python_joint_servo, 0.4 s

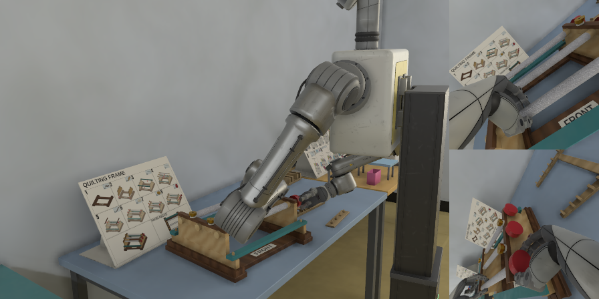R joints -25 51 -16 105 136 -24 13, 363 -298 138, 28 96 0, 79 -23 -58, 40, tips 14 22 133, 26 79 135, 6 78 135, -11 46 60. L joints 27 30 -76 116 -3 -78 73, 456 19 146, 0 0 -100, -96 28 0, 17, tips 16 -34 133, 27 -67 135, 8 -67 135, -11 -47 60. Torso joints 930. Base. Camera -211 1291 739, 48 -85 -22, -87 -49 -3
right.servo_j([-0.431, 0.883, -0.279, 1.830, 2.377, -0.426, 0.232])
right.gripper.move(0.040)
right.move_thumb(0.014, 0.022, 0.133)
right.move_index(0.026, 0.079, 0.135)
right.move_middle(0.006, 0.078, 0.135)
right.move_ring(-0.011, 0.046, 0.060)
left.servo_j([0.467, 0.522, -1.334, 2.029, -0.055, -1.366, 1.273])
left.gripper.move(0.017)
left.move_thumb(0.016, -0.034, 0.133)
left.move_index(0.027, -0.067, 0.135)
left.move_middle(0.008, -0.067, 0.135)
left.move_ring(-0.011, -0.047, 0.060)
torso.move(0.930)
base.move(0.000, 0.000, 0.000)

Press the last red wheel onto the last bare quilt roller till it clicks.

right.servo_j([-0.431, 0.884, -0.280, 1.832, 2.374, -0.423, 0.234])
right.gripper.move(0.043)
right.move_thumb(0.014, 0.021, 0.133)
right.move_index(0.026, 0.080, 0.135)
right.move_middle(0.006, 0.079, 0.135)
left.servo_j([0.466, 0.526, -1.333, 2.032, -0.054, -1.365, 1.270])
left.gripper.move(0.019)
left.move_thumb(0.016, -0.033, 0.133)
left.move_index(0.027, -0.068, 0.135)
left.move_middle(0.008, -0.068, 0.135)
